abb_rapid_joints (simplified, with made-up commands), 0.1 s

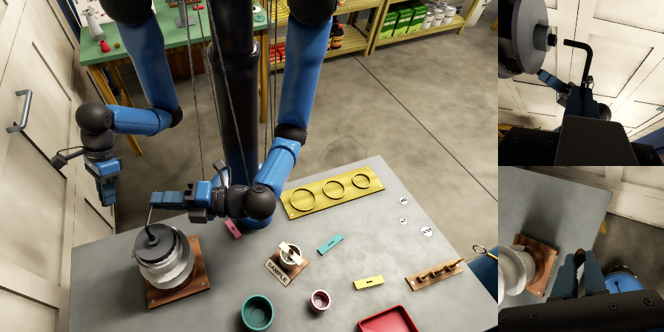R joints 14 -7 143 0 -111 -155, 404 -298 965, 42 -10 -90, -60 -78 -19, 15. L joints -16 9 106 83 -75 26, 466 -115 1070, 2 -100 0, 0 0 100, 6. Torso joints 663. Base. Camera 779 124 1620, -60 -6 -80, -6 100 -3
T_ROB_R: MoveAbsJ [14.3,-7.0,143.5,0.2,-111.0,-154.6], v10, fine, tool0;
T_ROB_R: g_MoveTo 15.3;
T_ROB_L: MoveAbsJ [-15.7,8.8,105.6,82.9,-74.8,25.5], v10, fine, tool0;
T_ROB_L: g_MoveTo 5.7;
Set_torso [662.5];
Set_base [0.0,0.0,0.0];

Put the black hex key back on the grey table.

T_ROB_R: MoveAbsJ [14.3,-7.3,143.3,0.2,-110.6,-154.6], v20, fine, tool0;
T_ROB_R: g_MoveTo 9.5;
T_ROB_L: MoveAbsJ [-15.7,8.7,105.3,83.0,-74.8,25.1], v20, fine, tool0;
T_ROB_L: g_MoveTo 0.0;
Set_torso [668.3];
Set_base [0.0,0.1,0.0];
